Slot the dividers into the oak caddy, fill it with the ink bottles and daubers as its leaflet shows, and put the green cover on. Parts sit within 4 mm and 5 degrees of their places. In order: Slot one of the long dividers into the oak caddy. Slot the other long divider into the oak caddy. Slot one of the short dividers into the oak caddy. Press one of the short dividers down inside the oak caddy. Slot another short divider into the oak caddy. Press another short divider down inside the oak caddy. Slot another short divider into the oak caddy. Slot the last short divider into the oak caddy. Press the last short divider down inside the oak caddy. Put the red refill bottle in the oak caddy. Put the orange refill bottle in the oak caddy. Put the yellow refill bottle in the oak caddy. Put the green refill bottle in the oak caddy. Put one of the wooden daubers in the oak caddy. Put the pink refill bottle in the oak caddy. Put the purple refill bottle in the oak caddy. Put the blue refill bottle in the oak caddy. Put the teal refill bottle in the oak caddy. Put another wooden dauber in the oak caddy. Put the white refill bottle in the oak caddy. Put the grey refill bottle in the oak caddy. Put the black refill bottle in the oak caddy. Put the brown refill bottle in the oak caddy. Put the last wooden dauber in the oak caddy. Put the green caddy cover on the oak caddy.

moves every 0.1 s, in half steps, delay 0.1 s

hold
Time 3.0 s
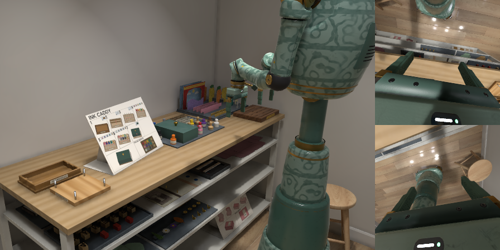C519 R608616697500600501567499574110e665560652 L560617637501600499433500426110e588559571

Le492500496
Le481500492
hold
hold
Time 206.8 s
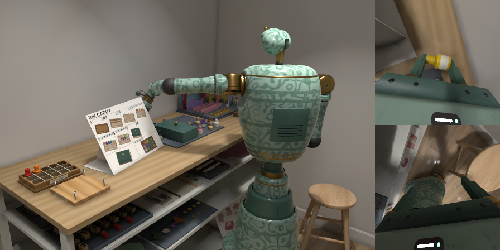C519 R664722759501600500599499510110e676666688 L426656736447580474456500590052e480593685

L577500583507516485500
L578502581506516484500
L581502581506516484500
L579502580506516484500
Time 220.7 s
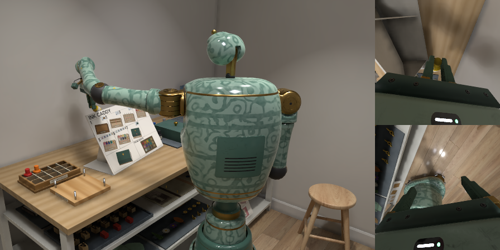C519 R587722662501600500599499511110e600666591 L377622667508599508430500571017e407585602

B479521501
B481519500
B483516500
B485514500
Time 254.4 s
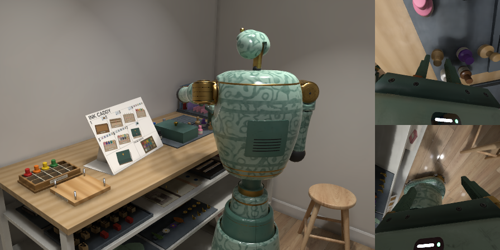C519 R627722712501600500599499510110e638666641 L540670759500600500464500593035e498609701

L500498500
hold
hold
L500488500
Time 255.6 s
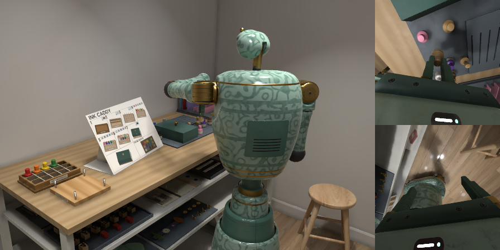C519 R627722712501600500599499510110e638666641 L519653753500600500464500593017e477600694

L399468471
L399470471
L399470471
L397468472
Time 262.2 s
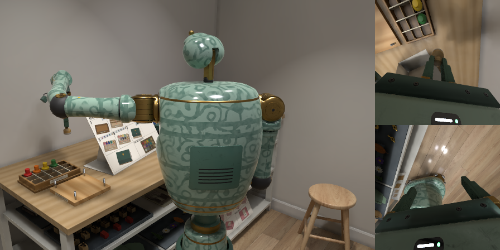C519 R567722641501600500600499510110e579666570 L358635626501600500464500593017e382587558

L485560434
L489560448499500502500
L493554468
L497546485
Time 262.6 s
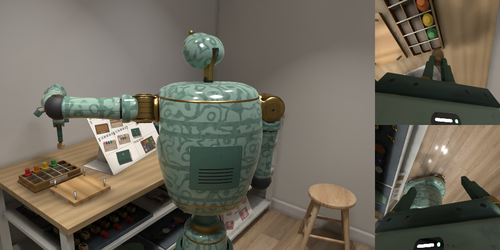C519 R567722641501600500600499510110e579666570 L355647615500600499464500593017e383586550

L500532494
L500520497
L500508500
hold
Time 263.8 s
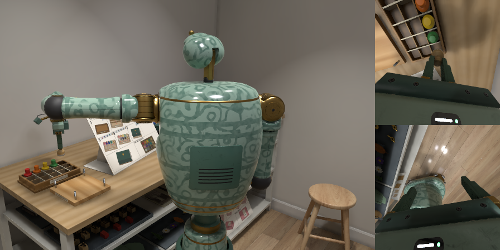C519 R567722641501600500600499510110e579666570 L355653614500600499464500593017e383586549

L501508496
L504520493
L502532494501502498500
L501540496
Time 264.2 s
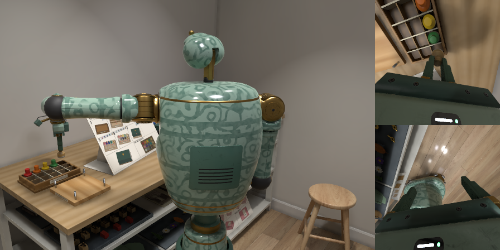C519 R567722641501600500600499510110e579666570 L355656614500600500464500593017e383586549

L500540500500500500500
L500534500
L501528498
L501528498
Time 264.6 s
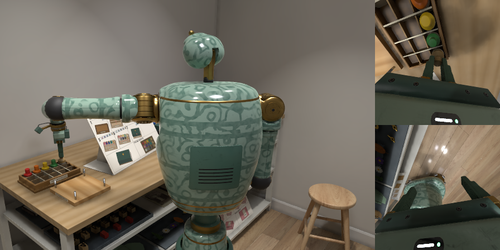C519 R567722641501600500600499510110e579666570 L355665614500600499464501593017e383587551

L500524500
L500518500
hold
hold
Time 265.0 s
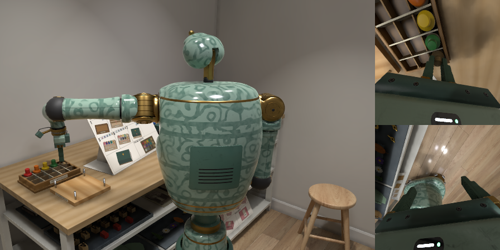C519 R568722641501600500600499510110e579666570 L355669614500600500464500593017e382588552

L501502498500500500510
hold
hold
hold
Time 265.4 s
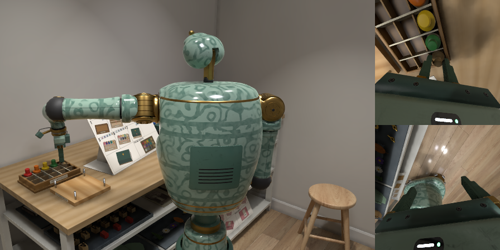C519 R567722641501600500600499510110e579666570 L355669613500600500464500593027e382588552

L500496500
L500488500
L500476500
L502460501
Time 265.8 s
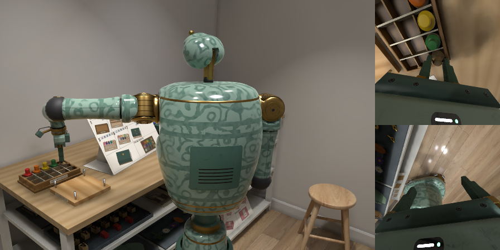C519 R567722641501600500600499510110e579666570 L355667614500600500464500593027e383588551

L502444507500502500509
L503426524500504500500
L506414542501508498500
L510414559500512500500
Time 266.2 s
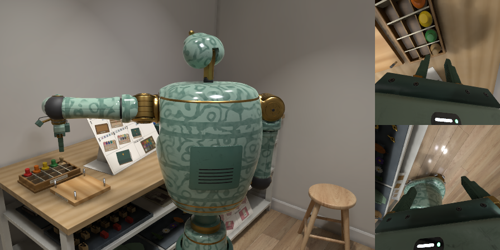C519 R567722641501600500600499510110e579666570 L356652619500600500467500594036e382587552

L511418570500514500500
L513422577500514500500
L516424582499514502500e505506586
L519430585499512502500e511494594
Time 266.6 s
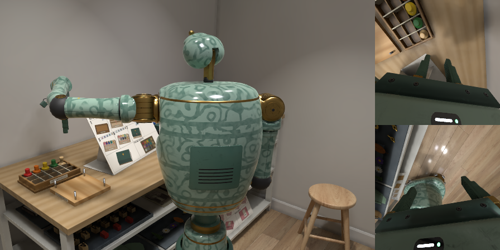C519 R567722641501600500600499510110e579666570 L359635634500600500477500597036e383589567

L522432588499512504500
L528438587499512507500
L534442590499512510500
L542452589500510513500
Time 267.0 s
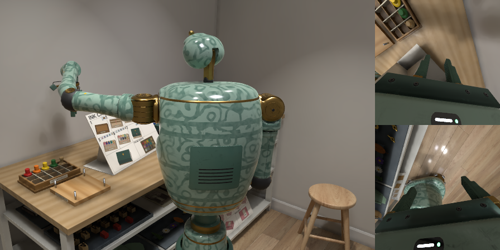C519 R567722641501600500600499510110e579666570 L363623651497600500485500599036e386587582

L551460588498510517500
L562472582497512521500
L570478578499512526500
L576484571499512528500
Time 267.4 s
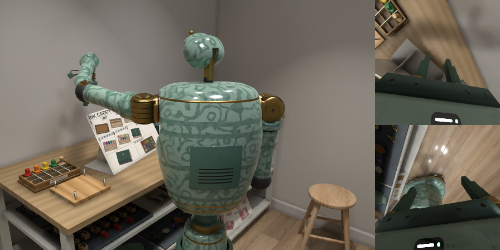C519 R567722641501600500600499510110e579666570 L375616669484599498493500600036e395583600

L582488568501514530500
L584486562501514530500
L587480556501514530500
L589472550501514530500
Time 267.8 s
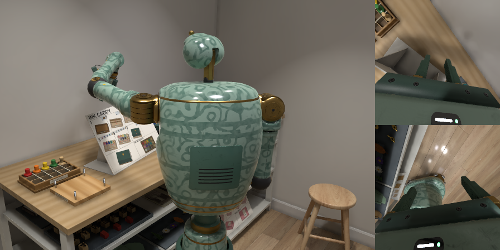C519 R567722641501600500600499510110e579666570 L395612685460592501504500600036e407580615

L590464546503516527500
L590458540503516524500
L593458533503516521500
L600472525503514515500e556470530
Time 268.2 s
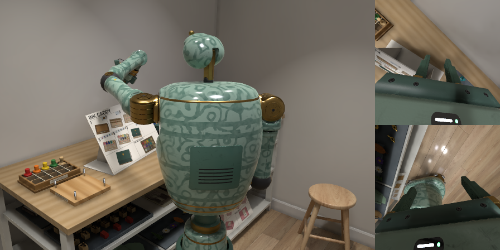C519 R567722641501600500600499510110e579666570 L414604694445583509516500599036e420576623

L603488518502512513500e553468522
L604510508502508507500
L602530498502504504500
L594548491
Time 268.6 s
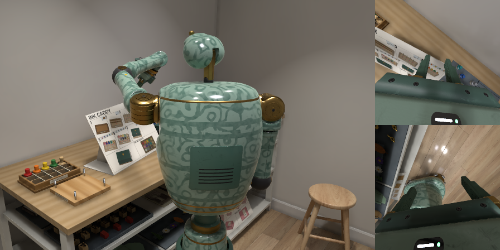C519 R568722641501600500600499510110e579666570 L437605696440579514522500598036e431571628

L590560487
L583568487500498497500
L581574485498496496500
L577580484498496496500
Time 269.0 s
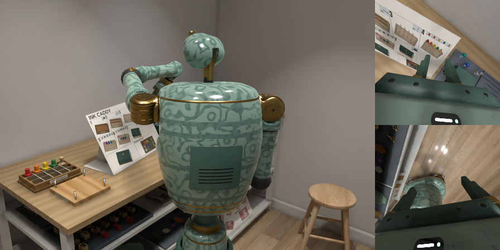C519 R567722641501600500600499510110e579666570 L455620693440579513521500598036e440575632

L571582485498496496500
L564586484498496496500
L560588485500496497500
L550590488501496496500
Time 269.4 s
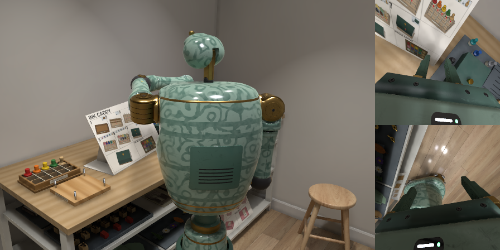C519 R567722641501600500600499510110e579666570 L470639690441580510517500598036e450585635

L540588490
L525576492
L514560496
L507540498500500497500
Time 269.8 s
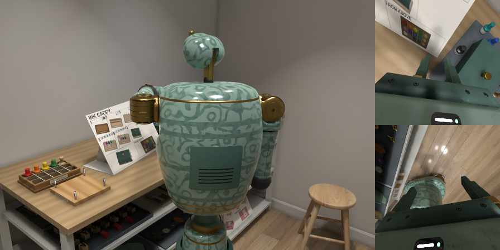C519 R568722641501600500600499510110e579666570 L476655689442581510516500599036e456595635

L501524498
L498510499
L498502499
hold
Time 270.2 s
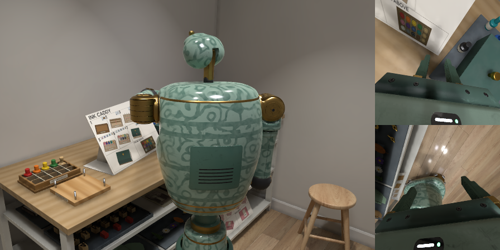C519 R568722641501600500600499510110e579666570 L476659689443582509516500599036e456597635

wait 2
B502498500
B505495500
L502500501 B508491500
B511488500
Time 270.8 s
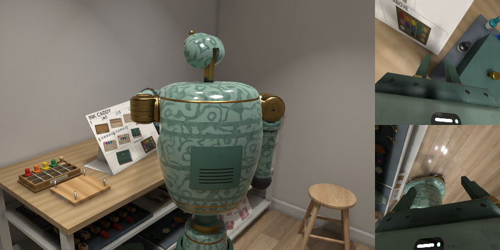C519 R569722642501600500600499510110e581666572 L477658690443582509516500599036e458597637

B515484501
B518481501
B521478501
B523475501
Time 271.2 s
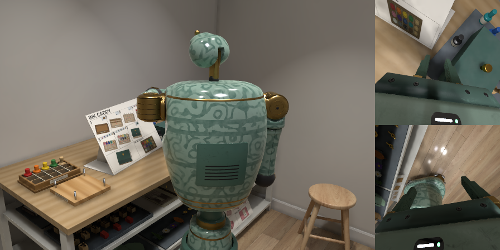C519 R575722650501600500599499510110e588666580 L483659697443582509516500599036e465597645

B525474501
B527472501
B528470501
B528470501
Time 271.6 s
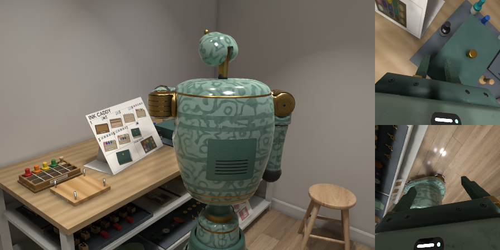C519 R585722662501600500599499510110e599666593 L493659710443582509516500599036e475597658

B528471501
B528471501
B526471501
B525472501
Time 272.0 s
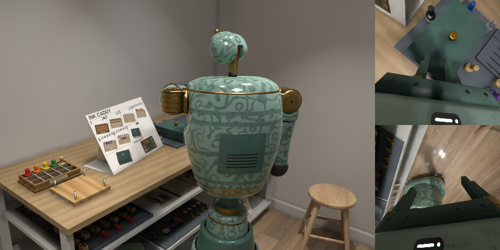C519 R596722676501600500599499511110e610666606 L504659723443582509515500599036e486597671

B524474501
B522477501
B519480500
B517483500
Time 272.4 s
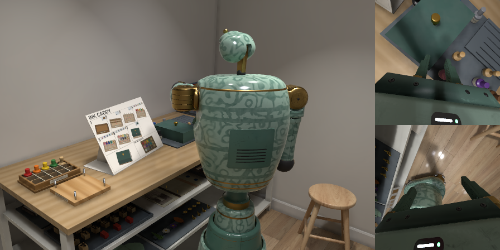C519 R605722686501600500599499511110e617666615 L513659733443582509515500599036e493597679

B514485501
B510489501
B507493500
hold
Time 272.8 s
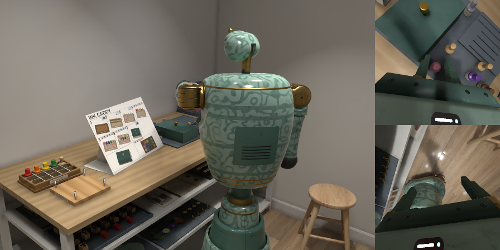C519 R611722693501600500599499511110e623666622 L519659740443582509515500599036e499597686

hold
hold
hold
hold
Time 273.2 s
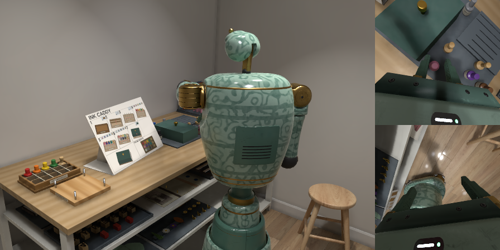C519 R611722693501600500599499511110e623666622 L519659740443582509515500599036e499597687

L503506500
L505512497
L510524498
L513534498502502501500
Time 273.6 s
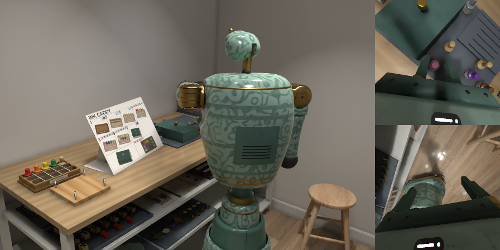C519 R611722693501600500599499511110e623666622 L519661740443582509515500599036e501599686

L510536498
L504532498
L501524498500500500500
L501516498
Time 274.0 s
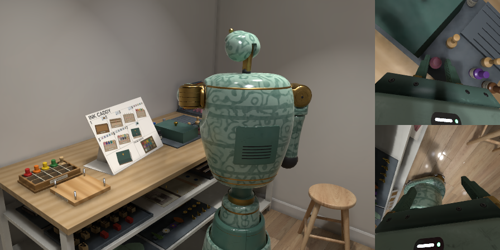C519 R611722693501600500599499511110e623666622 L521668740442581509515500599036e503604686

L500506500
hold
hold
L500500500500500500464
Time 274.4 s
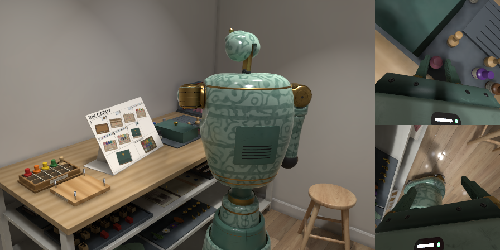C519 R611722693501600500599499511110e623666622 L521670740442581509516500599036e504604685

hold
hold
hold
L500496500
L500488500
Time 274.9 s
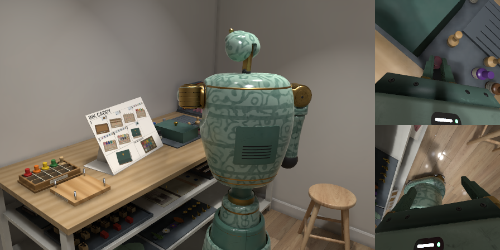C519 R611722693501600500599499511110e623666622 L521670740442581509516500599017e504604685

L498474499
L491450498
L479430497498502499500
L457418497498504499500
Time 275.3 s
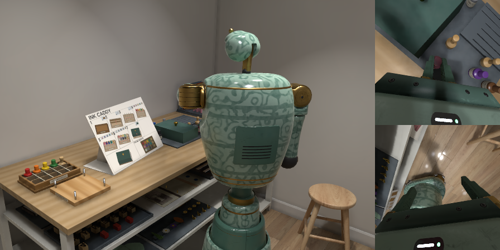C519 R611722693501600500599499511110e623666622 L520664740443581510516500599017e501601686

L439414494498504499500
L425418495500504500500
L417422494500504500500
L412428492497504500500
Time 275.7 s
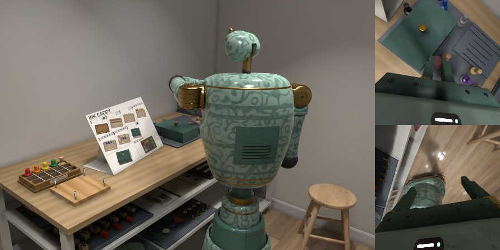C519 R611722693501600500599499511110e623666622 L506645739444582512520499598017e482587684

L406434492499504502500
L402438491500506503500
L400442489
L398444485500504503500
